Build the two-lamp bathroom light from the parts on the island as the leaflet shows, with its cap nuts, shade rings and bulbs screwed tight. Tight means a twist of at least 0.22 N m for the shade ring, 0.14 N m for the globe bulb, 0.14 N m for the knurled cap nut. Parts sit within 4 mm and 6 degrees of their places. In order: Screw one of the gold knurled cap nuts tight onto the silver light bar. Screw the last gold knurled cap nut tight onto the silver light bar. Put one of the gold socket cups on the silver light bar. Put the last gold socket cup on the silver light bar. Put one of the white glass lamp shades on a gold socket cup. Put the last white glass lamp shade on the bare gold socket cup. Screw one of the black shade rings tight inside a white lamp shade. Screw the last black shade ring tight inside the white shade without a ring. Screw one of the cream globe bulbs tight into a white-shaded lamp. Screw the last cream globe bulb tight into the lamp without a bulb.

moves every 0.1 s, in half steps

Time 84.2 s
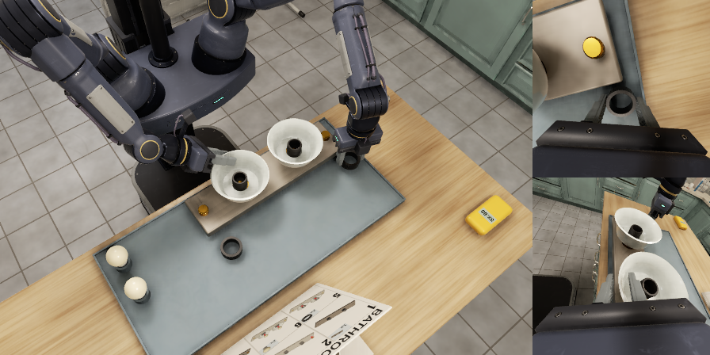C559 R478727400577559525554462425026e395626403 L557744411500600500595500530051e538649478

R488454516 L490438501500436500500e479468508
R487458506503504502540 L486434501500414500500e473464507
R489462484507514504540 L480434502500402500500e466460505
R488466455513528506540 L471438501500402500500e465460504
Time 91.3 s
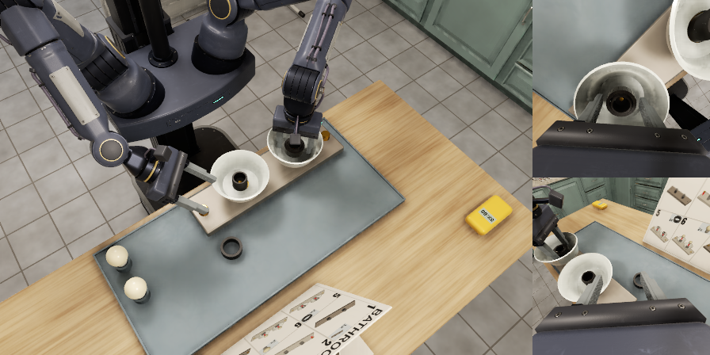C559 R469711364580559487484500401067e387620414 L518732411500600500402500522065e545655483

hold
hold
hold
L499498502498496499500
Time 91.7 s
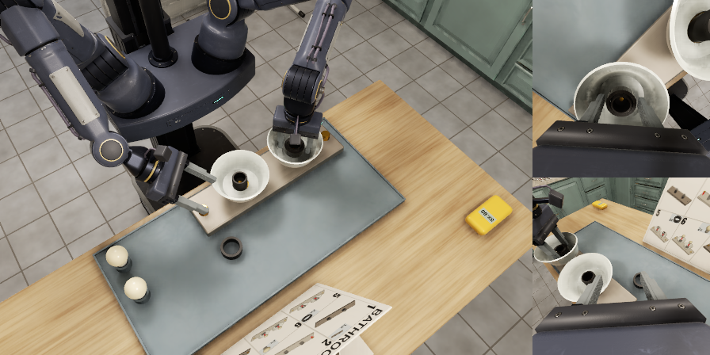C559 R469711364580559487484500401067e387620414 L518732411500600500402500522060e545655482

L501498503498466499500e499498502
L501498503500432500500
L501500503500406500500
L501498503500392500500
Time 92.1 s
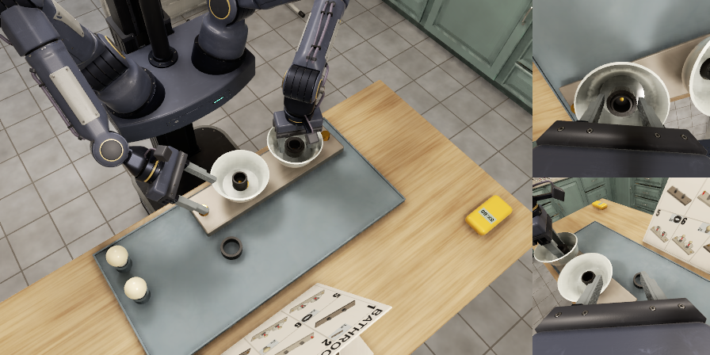C559 R469711364580559487484500401067e387620414 L519732411501600500405501470060e543653483

L500498504500386500500
L500498504500386500500e484478500
L498498503500384500500
L498498503500384500500
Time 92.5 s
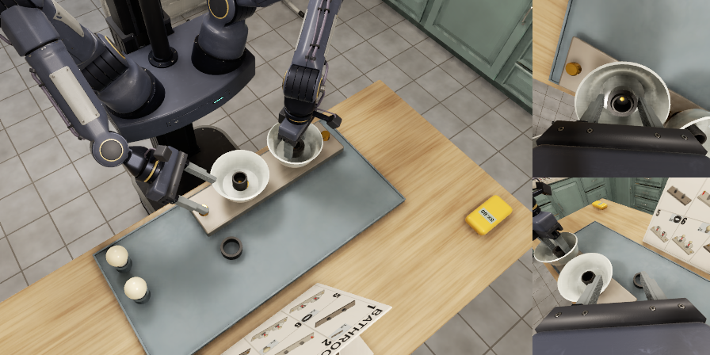C559 R469711364580559487484500401067e387620414 L519732412500600500458500409060e539647482

L498498503500386500500
L498498503500386500500
L499498502500386500500e480480495
L497498501500386500500
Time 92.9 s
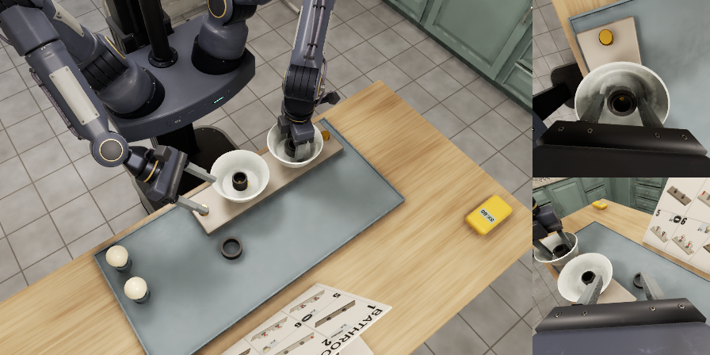C559 R469711364580559487484500401067e387620414 L519732412500600500538500407060e534642482

L498500503500384500500
L498498503500384500500
L499498502500386500500
L498498499500384500500e479484492
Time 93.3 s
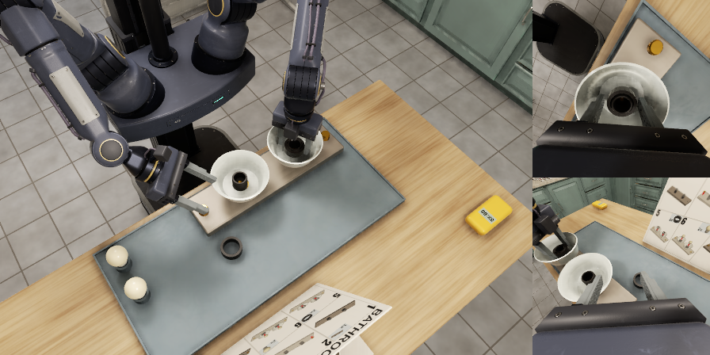C559 R469711364580559487484500401067e387620414 L518732412500600500594500466060e528637481

L497500501500384500500
L499498502500384500500
L499498502500386500500
L499498502500386500500
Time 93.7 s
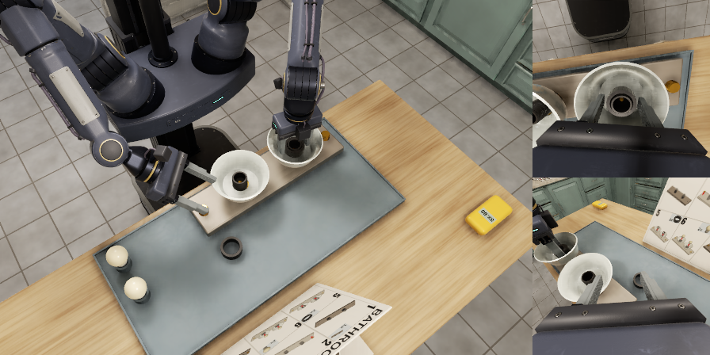C559 R469711364580559487484500401067e387620414 L518732411500600500588500547060e523633479

L499500502500386500500
L499498502500384500500e477490491
L500498500500384500500
L502498501500384500500
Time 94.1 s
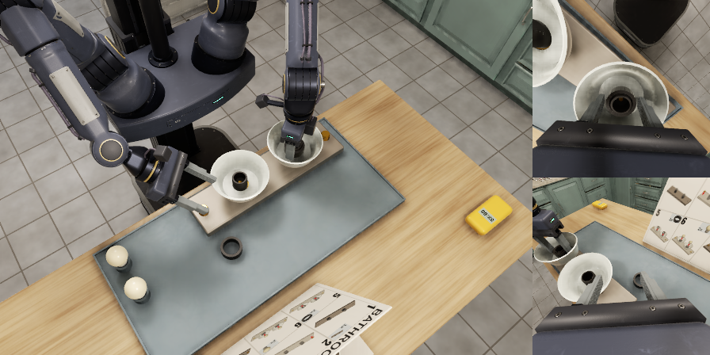C559 R469711364580559487484500401067e387620414 L518732411500600500523500597060e518630477

L499498502500388500500
L499498502500386500500
L501500503500384500500
L501500503498388499500
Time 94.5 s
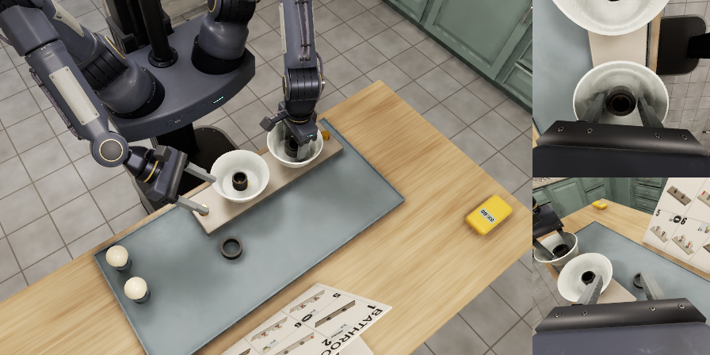C559 R469711364580559487484500401067e387620414 L518732411500600500444500583060e511628475

L499498502498396499500e477492491
L499498502500414500500
L501500503500450500500
L499500502500482500500
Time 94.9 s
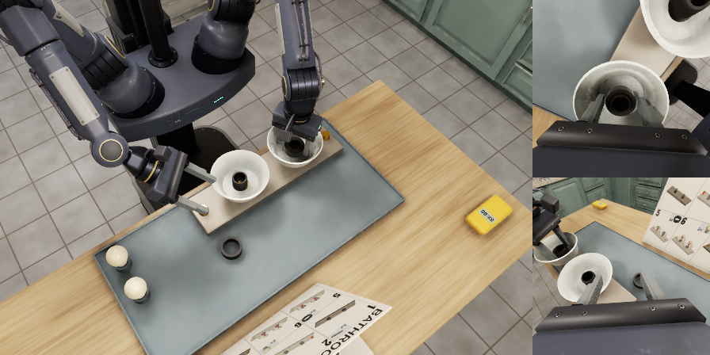C559 R469711364580559487484500401067e387620413 L518732411500600500411500545060e507626474

hold
L499498502500500500485
hold
hold
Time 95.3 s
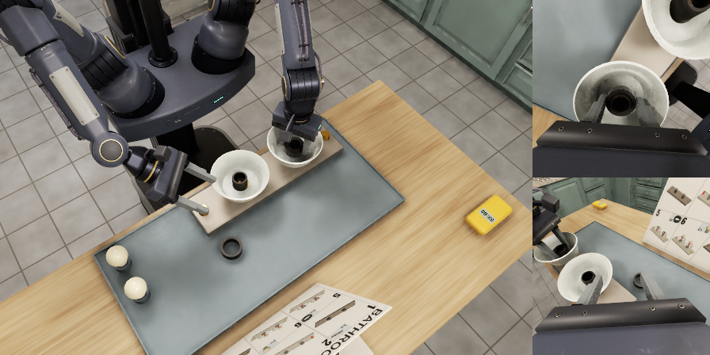C559 R469711364580559487484500401067e387620414 L518732411500600500410500544051e507626474

hold
hold
hold
L498498503500530500493
L498500503500564500504
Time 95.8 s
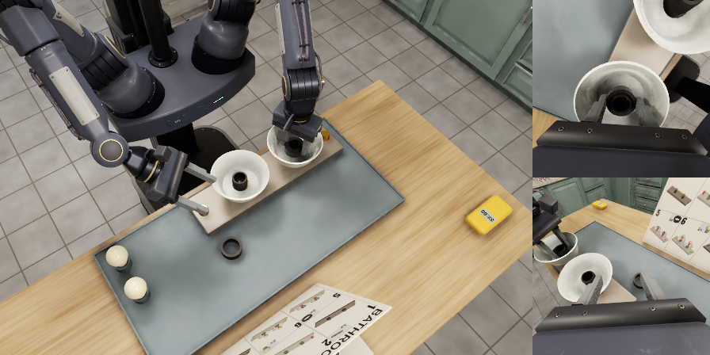C559 R469711364580559487484500401067e387620414 L518732411500600500417500556051e507626474

L498500503500592500500
L498500503500608500500
L498500503500612500500
L498500503500614500500
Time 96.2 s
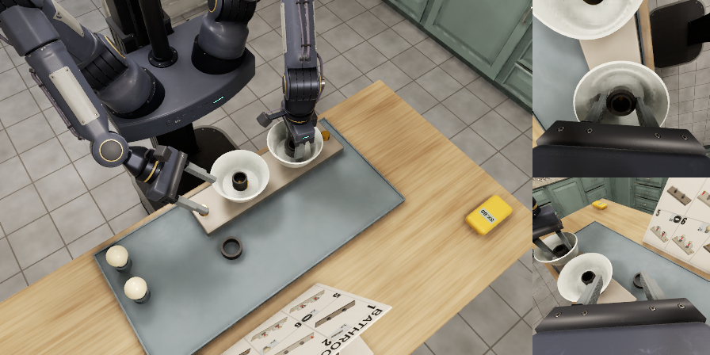C559 R469711364580559487484500401067e387620414 L518732411500600500479500598051e513628476

L498500503500616500500e536516510
L498500503500616500500
L498500503500616500500
L498500503500614500500
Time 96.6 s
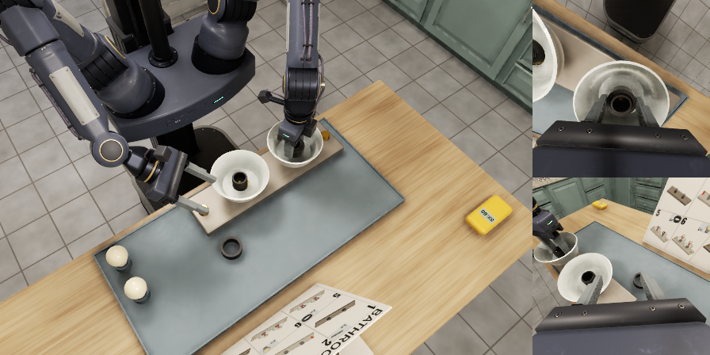C559 R469711364580559487484500401067e387620414 L518732411500600500559500581051e519631478

L498500503500616500500
L498500503500614500500
L498500503500614500500
L498500503500616500500e532524505
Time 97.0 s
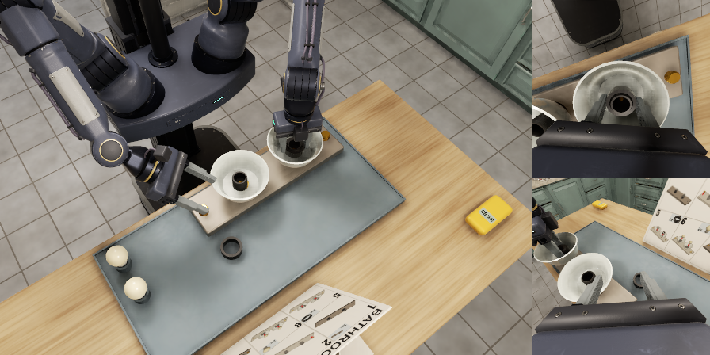C559 R469711364580559487484500401067e387620414 L518732411500600500599500510051e524634479

L498500503500616500500
L498500503500614500500
L498500503500616500500
L498500503500616500500
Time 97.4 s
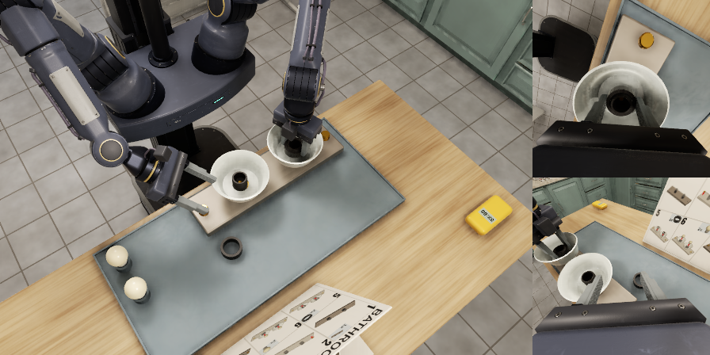C559 R469711364580559487484500401067e387620414 L518732411500600500575500434051e530638481

L498500503500616500500
L498500503500616500500e528528503
L498500503500616500500
L498500503500616500500
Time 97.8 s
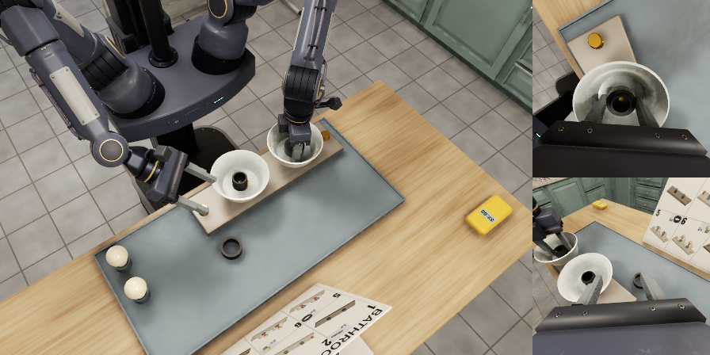C559 R469711364580559487484500401067e387620414 L519732411500600500512500401051e535643482

L498500503500616500500
L498500503500618500500e527530502
L498500503500616500500
L498500503500616500500
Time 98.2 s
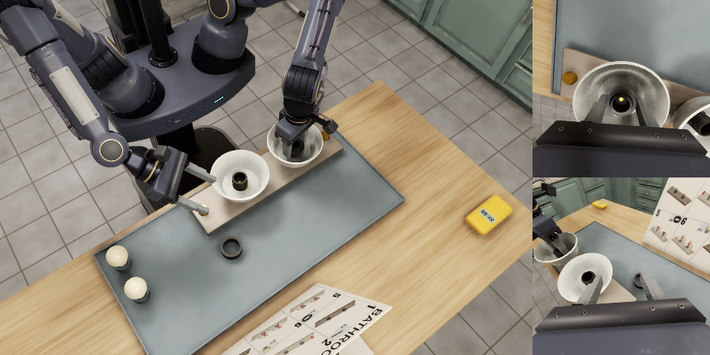C559 R469711364580559487484500401067e387620414 L518732411500600500427500432051e540648482

L498500503500614500500
L498500503500614500500e522534502
L498500503500600500500
L498500503500582500514
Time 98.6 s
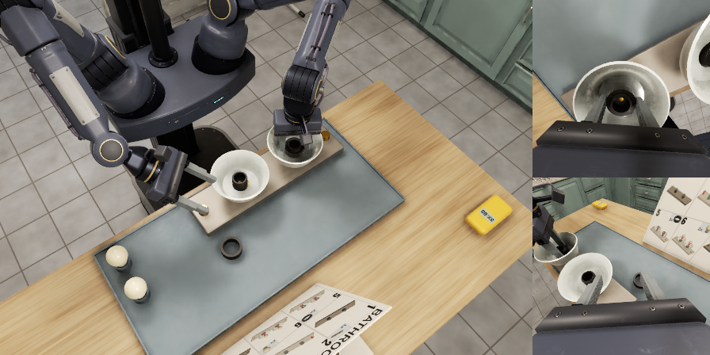C559 R469711364580559487484500401067e387620414 L518732411500600500400500500051e544654483

L498500503500548500510
hold
hold
hold
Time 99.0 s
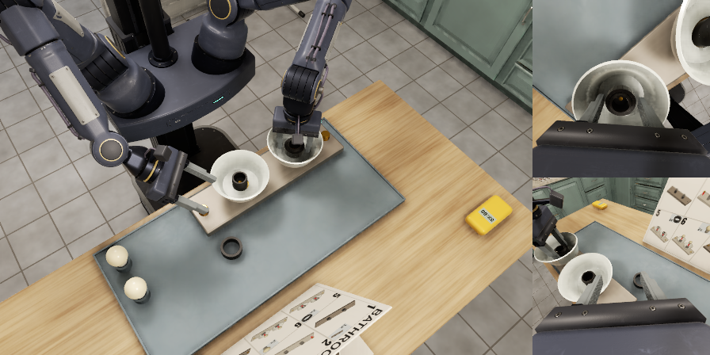C559 R469711364580559487484500401067e387620414 L518732412500600500401500515061e545655483

L499498502500500500500
L499498502500492500500
L499498502500454500500
L500498500500414500500
